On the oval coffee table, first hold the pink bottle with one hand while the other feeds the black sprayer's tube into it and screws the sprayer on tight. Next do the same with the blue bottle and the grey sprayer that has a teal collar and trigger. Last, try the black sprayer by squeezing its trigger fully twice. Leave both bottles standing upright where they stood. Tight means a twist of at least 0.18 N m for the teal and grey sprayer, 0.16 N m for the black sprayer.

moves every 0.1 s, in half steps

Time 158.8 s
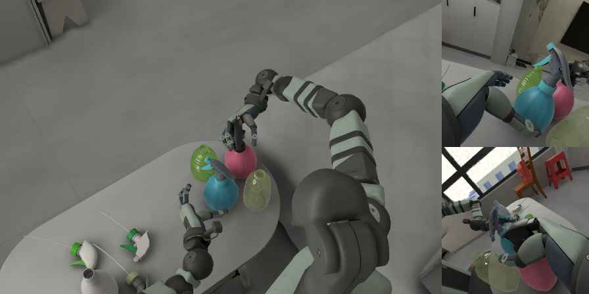C557 R519760422515518403402518488052t513507604i520567605m504576603r492534556e577717416 L497775390553537576582499443081t513520598i518402599m504401600r490401597e442742294

Rt500488500i500511500m500508501r500500501
Rt500489500i500511500m501502502r500500499
Rt500489499i500511500m501502503
Rt500492499i500510500m501505502r500500499
Rt500495499m501507501
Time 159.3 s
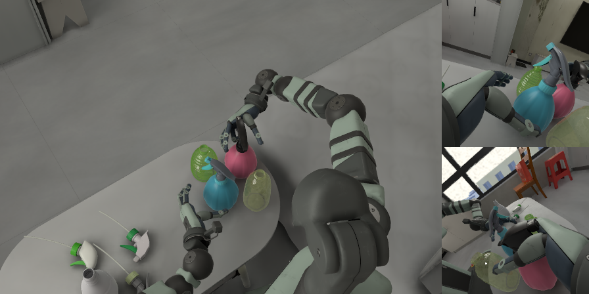C557 R519760422515518403402518488080t512491604i520586605m505586605r492534556e577717416 L497775390553537576582499443081t513520598i518402599m504401600r490401597e442742294

Ri500505499
Rm500503500
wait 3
R500500498
hold
R500500498
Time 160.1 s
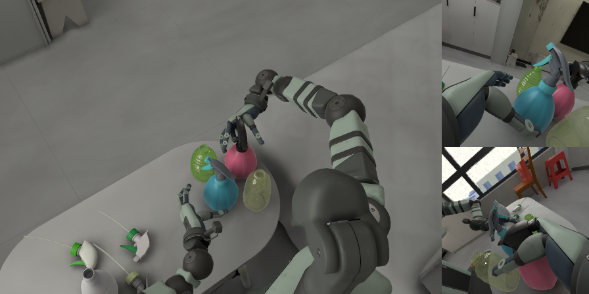C557 R519761422515518403402518488080t512490603i520589604m505589606r492534556e577717416 L497775390553537576582499443081t513520598i518402599m504401600r490401597e442742294

R500500500
R500500500
R500500500
R500500500
R500502500
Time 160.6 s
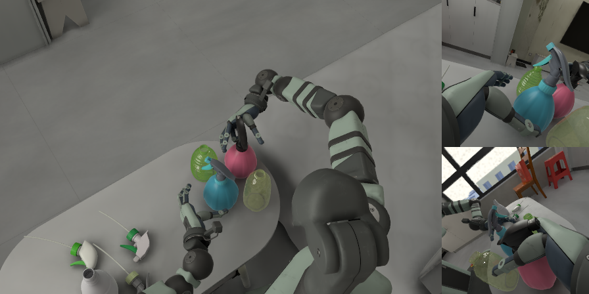C557 R519761423515519403402518489080t512490603i520589604m505589606r492534556e576717416 L497775390553537576582499443081t513520598i518402599m504401600r490401597e442742294

R498504500
R498504502
R499506504
R499508506
R499510508
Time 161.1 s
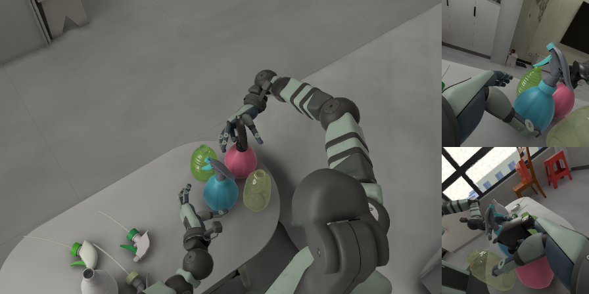C557 R518763424515518403402518489080t512490603i520589604m505589606r492534556e574720416 L497775390553537576582499443081t513520598i518402599m504401600r490401597e442742294

R499510508
R499512506
R497512506
R499510504
R499508504
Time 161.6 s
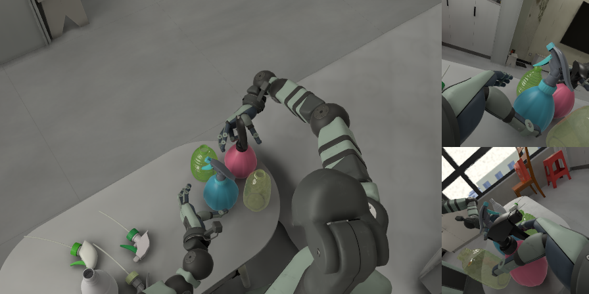C557 R517767426515518403402518489080t512490603i520589604m505589606r492534556e569724415 L497775390553537576582499443081t513520598i518402599m504401600r490401597e442742294

R500506502
R500504500
R500502500
hold
hold
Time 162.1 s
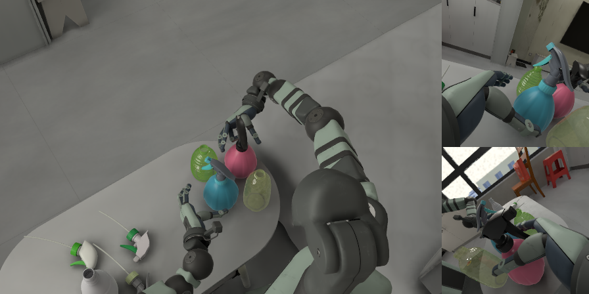C557 R517769427515518403402518489080t512490603i520589604m505589606r492534556e567727414 L497775390553537576582499443081t513520598i518402599m504401600r490401597e442742294

R501496496
hold
hold
R501496504502506502500
R502494512501514504500
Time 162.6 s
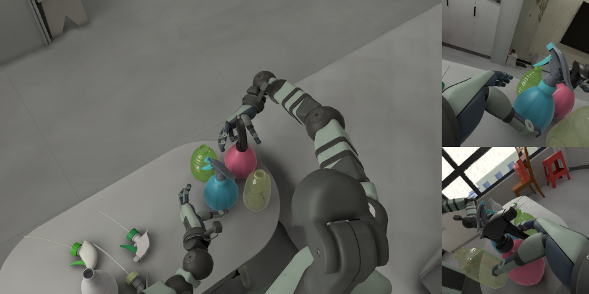C557 R517768428513519403402517490080t512490603i520589604m505589606r492534556e568726414 L497775390553537576582499443081t513520598i518402599m504401600r490401597e442742294

R507492521503524507500
R508490525503532508500
R511488524505536509500
R511488520505536509500
R512488516505536509500
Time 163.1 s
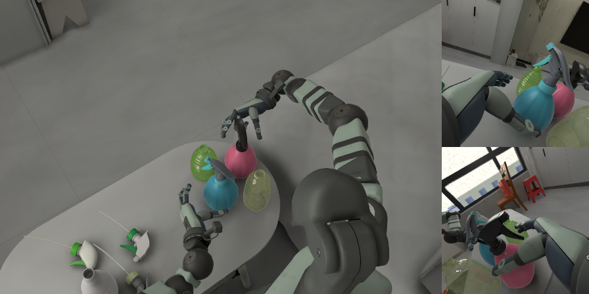C557 R518766434484522404402510519080t512490603i520589604m505590606r492534556e582724414 L497775390553537576582499443081t513520598i518402599m504401600r490401597e442742294

R512490512505536509500
R513490506505538509500
R512490502503538510500
R512490500504536511500
R512490498505536509500
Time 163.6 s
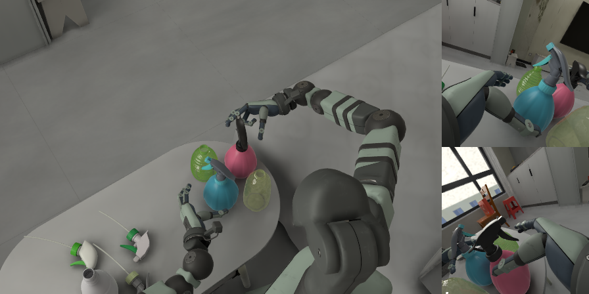C557 R520764437450522416414500551080t512490603i520589604m505590606r492534556e602722408 L497775390553537576582499443081t513520598i518402599m504401600r490401597e442742294

R511490494505536509500
R512492490505536509500
R510494487504536511500
R510494487504536511500
R508496485505536509500
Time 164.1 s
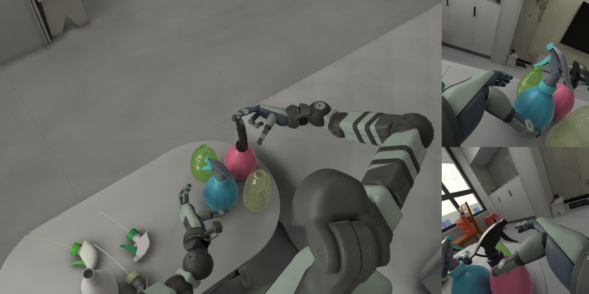C557 R522762435423519438436492577080t512490603i520589604m505590606r492534556e614717402 L497775390553537576582499443081t513520598i518402599m504401600r490401597e442742294

R506498485505536509500
R505500482504536511500
R503502482504536511500
R500502484505534509500
R498504484505532509500
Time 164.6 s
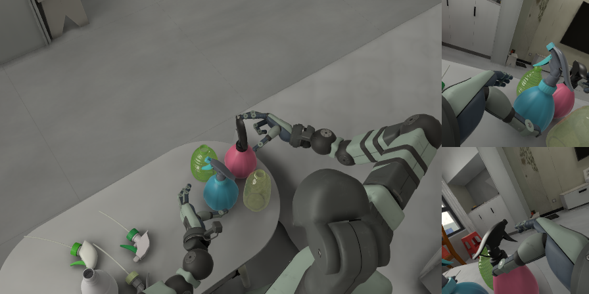C557 R523762432406513468467484593080t512490603i520589604m505590606r492534556e617715400 L497775390553537576582499443081t513520598i518402599m504401600r490401597e442742294

R498504488503524507500
R497504492501516504500
hold
hold
R500498498500500500500
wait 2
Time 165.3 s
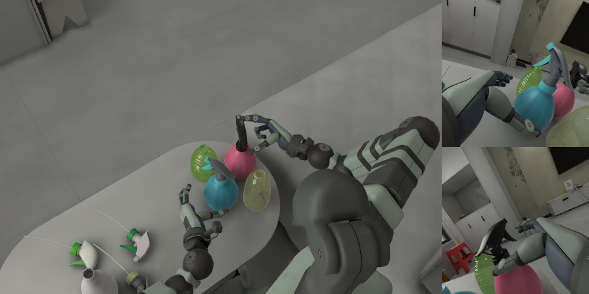C557 R523763431402510482480482596080t512490603i520589604m505590606r492534556e616718401 L497775390553537576582499443081t513520598i518402599m504401600r490401597e442742294

R496498497
R490500497
R484500496500498500500
R481498495
R482498495500498500500
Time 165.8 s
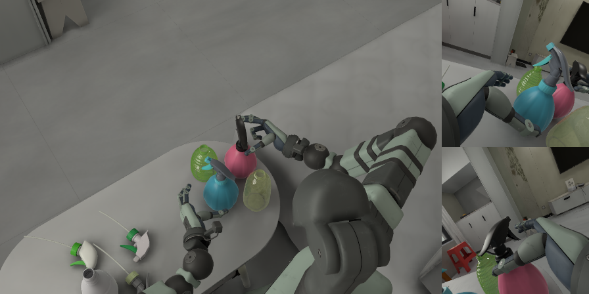C557 R519763430402510481479483596080t512490603i520589604m505590606r492534556e615719401 L497775390553537576582499443081t513520598i518402599m504401600r490401597e442742294

R489500494
hold
R498498498
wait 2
Rt500501501i500498501m500498500
Rt500505501i500495501m500495500
Rt500508501i500492501m500492500
